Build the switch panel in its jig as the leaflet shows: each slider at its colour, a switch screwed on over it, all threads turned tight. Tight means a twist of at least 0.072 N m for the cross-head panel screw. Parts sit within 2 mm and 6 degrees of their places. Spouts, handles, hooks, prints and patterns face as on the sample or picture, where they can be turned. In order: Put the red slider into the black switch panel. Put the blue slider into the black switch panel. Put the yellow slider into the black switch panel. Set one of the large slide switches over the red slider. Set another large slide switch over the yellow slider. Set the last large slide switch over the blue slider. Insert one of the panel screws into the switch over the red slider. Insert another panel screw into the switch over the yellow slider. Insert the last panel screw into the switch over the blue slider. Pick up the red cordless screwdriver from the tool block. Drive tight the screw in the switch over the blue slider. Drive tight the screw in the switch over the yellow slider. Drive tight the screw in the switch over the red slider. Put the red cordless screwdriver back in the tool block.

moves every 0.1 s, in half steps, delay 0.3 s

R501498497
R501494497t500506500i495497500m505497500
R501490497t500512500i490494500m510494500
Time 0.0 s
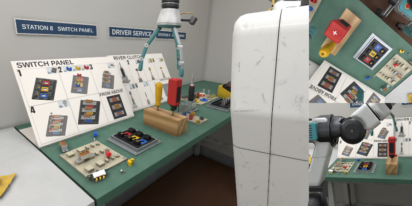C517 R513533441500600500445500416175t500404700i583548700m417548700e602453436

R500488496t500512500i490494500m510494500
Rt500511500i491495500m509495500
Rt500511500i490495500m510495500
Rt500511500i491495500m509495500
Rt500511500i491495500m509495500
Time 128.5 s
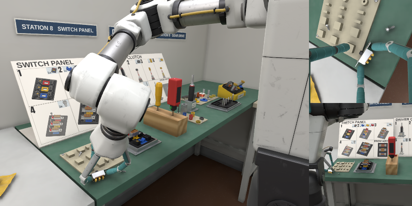C517 R466593371467582547548557433049t500469700i527516700m474516700e498492416

hold
hold
Rt500503500i497498500m503498500
Rt500505500i495497500m505497500
Rt500505500i495497500m505497500
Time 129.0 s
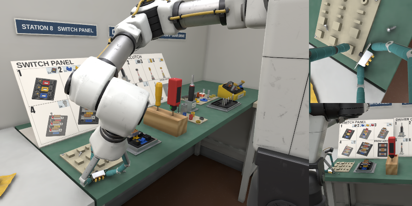C517 R466595372467582546548557433049t500469700i527516700m474516700e498493416

Rt500503499i496498499m504497499
Rt500504499i494497498m506496498
Rt500504499i493497498
hold
Rt500502500i494498499
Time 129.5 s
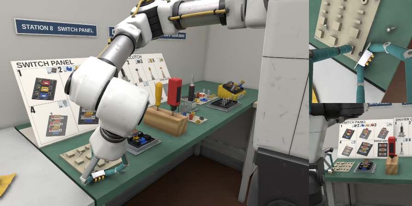C517 R466595372467582546548557433039t500475699i523513700m478513700e498493416

Rt500498501i499501500m501502500
Rt500497501
Ri498501500m502502500
hold
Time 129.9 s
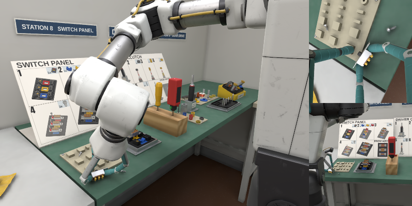C517 R466595372467582546548557433034t500479699i522511699m478511699e498493416

Ri497500500m503500500
hold
R501492497m504499500
R501484497i496499499
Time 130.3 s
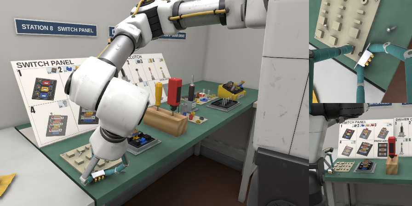C517 R466595372467582546548557433037t500476699i522513700m478513700e498493416

R501468497
R499456498499500498500m504499499
R498450501498498494500
R498454505492496490500i495499499m505498499
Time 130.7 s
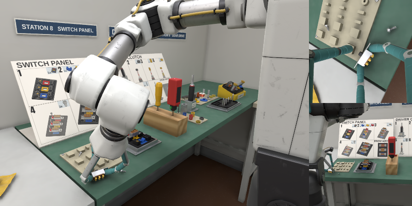C517 R466593372467582546548557433037t500476699i522513700m478513700e498493416

R495464515482492481500e543462552
R489472523472488472500e565466576
R487480533463482463500i495498499e586476592
R484484536455478459500i494498499e594494591
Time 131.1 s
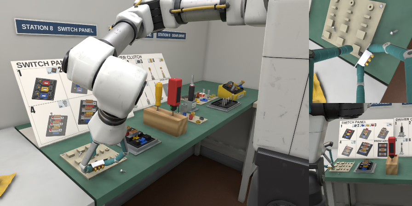C517 R465586372469584544551554433037t500476699i522513700m478512700e500488419

R482486539451478461500m505499498e592510581
R483490534453478466500m506499498e576520561
R486504526462482473500
R493524515477488483500i494499498
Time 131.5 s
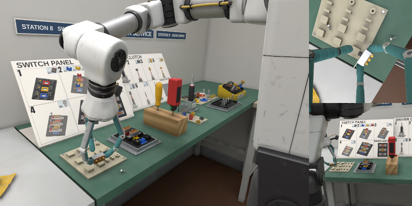C517 R464584377486596522567526430036t500476699i522512700m478512700e512483433

R498536505488494492500
R499536498i493499498
R499524498
R501512497m507499499
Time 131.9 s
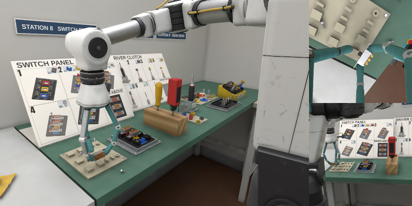C517 R463586380500600501575501434036t500476699i522512700m478512700e521487441

hold
R501500497500500500500
Rm507499498
hold
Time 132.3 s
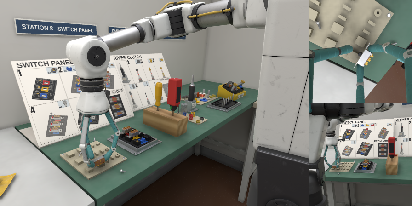C517 R463590380500600500575500434036t500476699i521512699m478512700e521490441

Ri493500498m508499498
R501504497
R501512497i492500498
R499516498i492499499
R496512501
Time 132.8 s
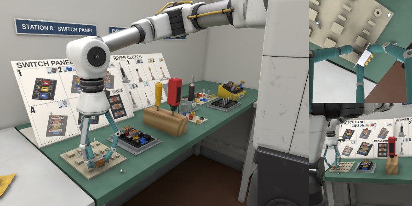C517 R463590380500600500575500434036t500476699i522512699m479512699e522491441

R493504505
R490498508i491499498
R488496509m508499498
R486498509i491498498
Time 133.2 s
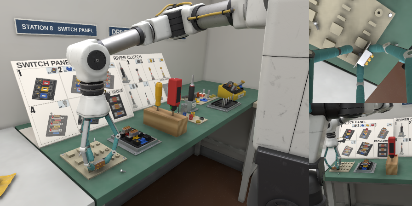C517 R463593380501600500575500434036t500476699i522512700m479512699e521492440

R486500509m509498498
R486504509
R486504509i491496498m509496498
R488502509
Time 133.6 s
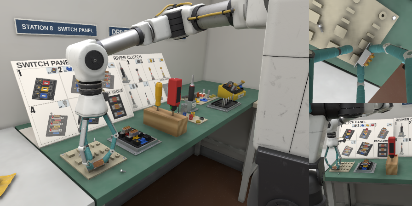C517 R461592382501600500575500434037t500476699i521513700m479513700e521492440

Ri490496498
R496500501m509497498
hold
Ri490496497m510497498
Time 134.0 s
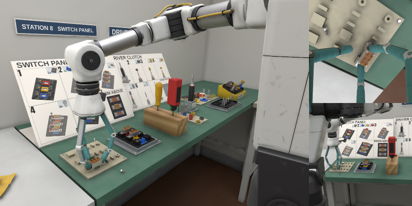C517 R459593384501600500575499434037t500476699i521513700m479513700e521493440

hold
Rt500499500i491496497m509497498
Rt500494500i496500498m504501498
Rt500493500i498502498m502502499
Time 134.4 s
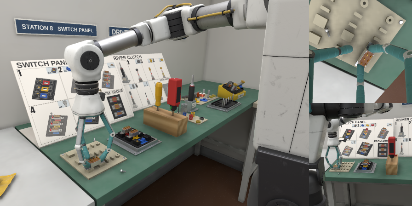C517 R459593384501600500575500434036t500476699i521513700m479512700e521493440

Ri499503498m501502499
Ri499502499m501502499
Ri500501500m500502500
Ri501501500m499502500
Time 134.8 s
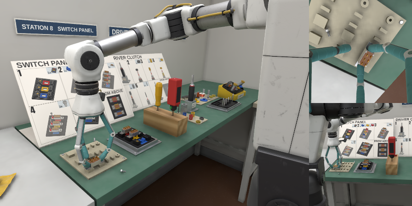C517 R458593384500600500575500434040t500471700i522512699m478513699e521493440

R501496497m498502501
R501494497i502501501m498502501
R502492495i503501501m497500501
R505492492i503500501
